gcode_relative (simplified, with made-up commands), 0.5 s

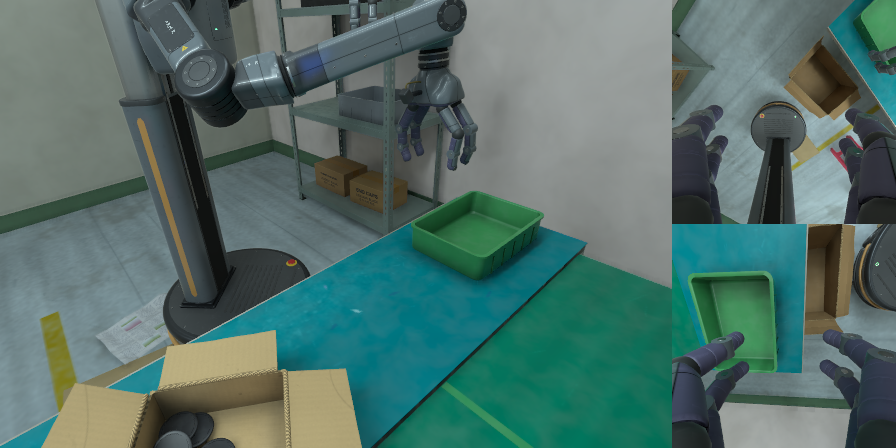R 689 -360 174, 7 -4 -100, -70 71 -8, 99, tips 22 -59 176, 22 59 176, -22 59 176, -22 -59 176. L 534 -43 410, 0 0 -100, 0 -100 0, 151, tips 22 88 176, 22 -88 176, -22 -88 176, -22 88 176. Camera 563 -1158 467, -11 86 -50, 99 9 -6

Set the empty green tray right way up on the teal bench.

T1 G91 G1 X-3.7 Y3.0 Z5.0 A0.0 B0.0 C0.0 S100.3
